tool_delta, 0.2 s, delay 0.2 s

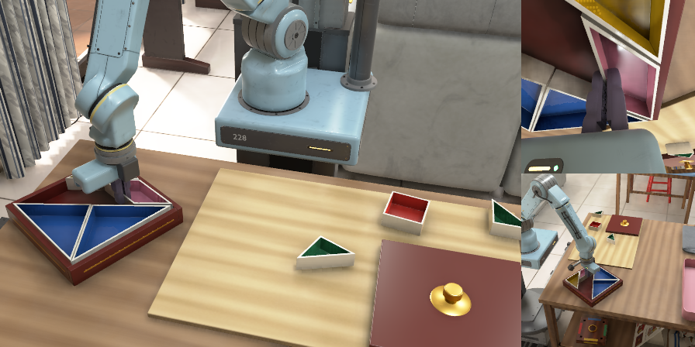R -243 680 835, 0 100 0, 71 0 70, 2. Camera 718, 0 60 80, 100 -1 0

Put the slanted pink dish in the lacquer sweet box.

R500500500500500501515
